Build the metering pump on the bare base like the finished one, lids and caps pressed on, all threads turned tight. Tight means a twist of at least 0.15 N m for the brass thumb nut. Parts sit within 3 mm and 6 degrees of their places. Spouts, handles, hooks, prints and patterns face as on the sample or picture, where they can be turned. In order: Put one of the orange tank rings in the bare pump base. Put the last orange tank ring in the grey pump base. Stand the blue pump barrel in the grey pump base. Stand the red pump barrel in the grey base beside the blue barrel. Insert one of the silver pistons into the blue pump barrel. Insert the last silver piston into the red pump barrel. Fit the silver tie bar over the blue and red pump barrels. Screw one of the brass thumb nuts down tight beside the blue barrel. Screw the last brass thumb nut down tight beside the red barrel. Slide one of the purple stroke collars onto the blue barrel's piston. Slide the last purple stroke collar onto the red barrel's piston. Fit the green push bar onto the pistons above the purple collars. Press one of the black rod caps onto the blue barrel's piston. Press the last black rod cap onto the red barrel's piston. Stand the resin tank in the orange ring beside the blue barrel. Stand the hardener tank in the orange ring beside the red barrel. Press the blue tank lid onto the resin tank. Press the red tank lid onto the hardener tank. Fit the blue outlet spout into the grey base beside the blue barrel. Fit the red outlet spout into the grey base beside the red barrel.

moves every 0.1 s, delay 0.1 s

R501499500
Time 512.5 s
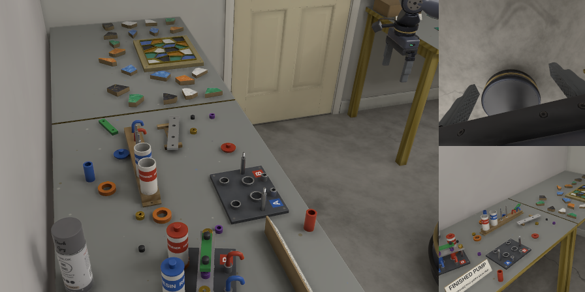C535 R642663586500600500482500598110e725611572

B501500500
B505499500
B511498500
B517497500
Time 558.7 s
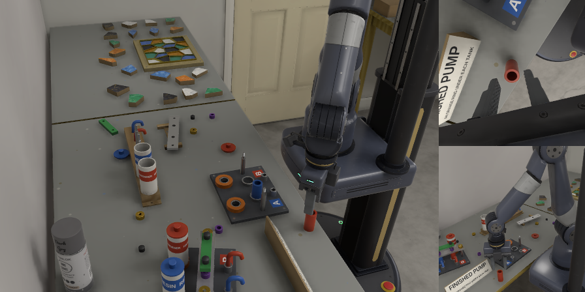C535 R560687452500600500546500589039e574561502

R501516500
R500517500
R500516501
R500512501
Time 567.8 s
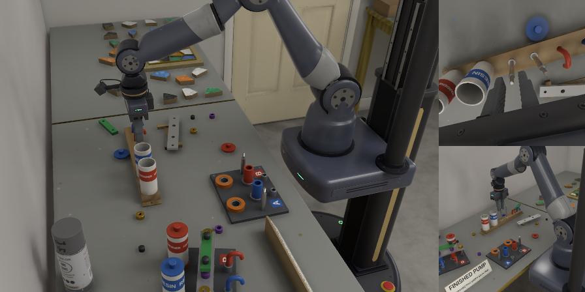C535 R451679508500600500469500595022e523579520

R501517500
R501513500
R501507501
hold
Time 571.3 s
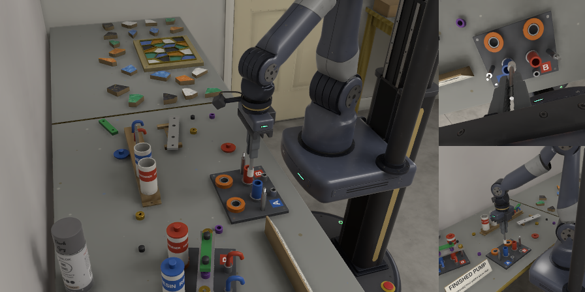C535 R529669476500600500469500595008e575557522

R508506496
hold
hold
hold
hold
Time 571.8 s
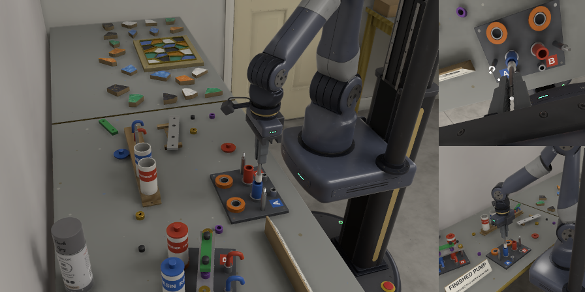C535 R530670475500600500469500595008e575557522

hold
R499500501
hold
R499500501
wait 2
R500502500
R500504500
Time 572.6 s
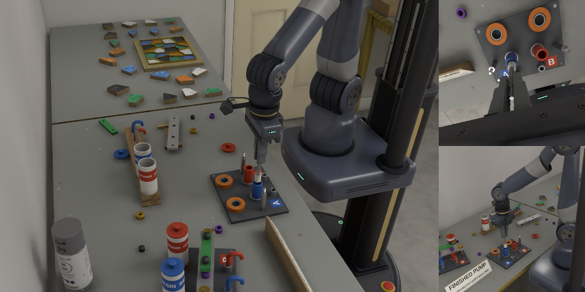C535 R530670475500600500469500595008e575557521

R500506500
R500505500
R500503500
hold
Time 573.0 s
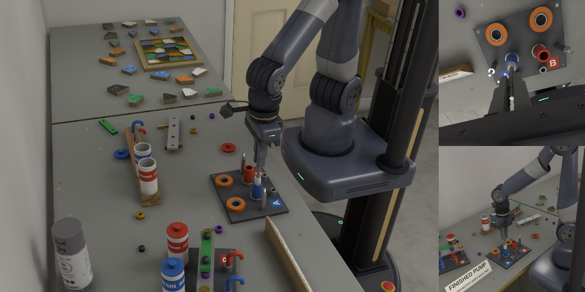C535 R530672475500600500469500595008e573557520

R500500501
hold
R500500501
R500506501
R500512501
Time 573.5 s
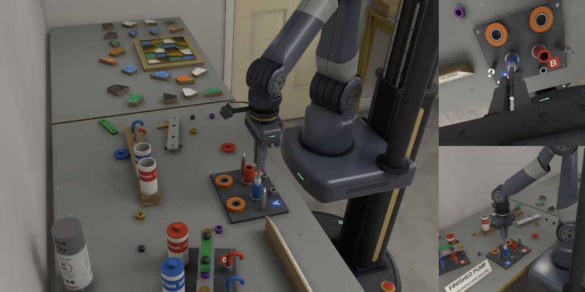C535 R530673475500600500469500595008e573557519

R500516500
R500519500
R500519501
R500516501
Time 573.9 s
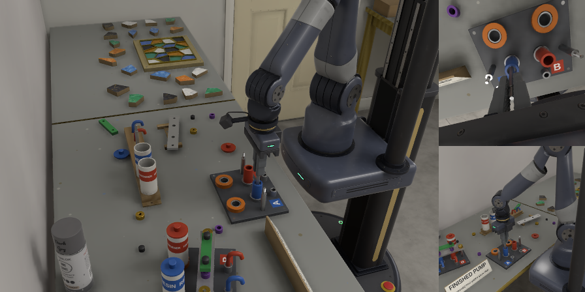C535 R530681475500600500469500595008e568559515

R500512501
R500509501
hold
R500502501500500500510
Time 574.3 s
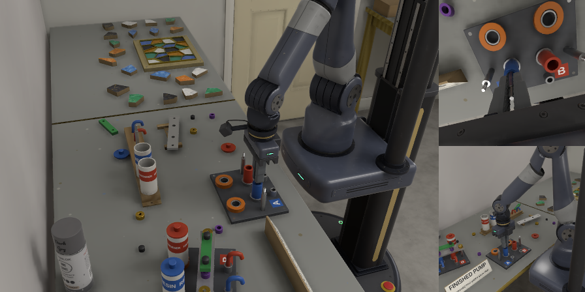C535 R530684475500600500469500595008e566559513

hold
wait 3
R500499500
hold
hold
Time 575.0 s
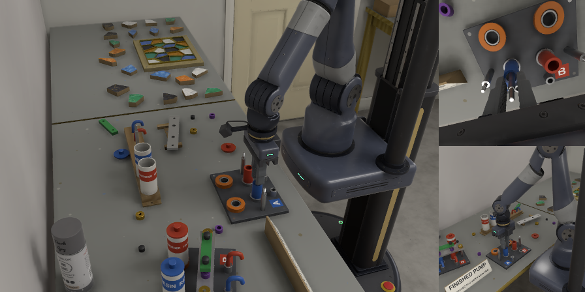C535 R530685475500600500469500595018e566560512

hold
R500489501
R500477501
R500465501
R498461502
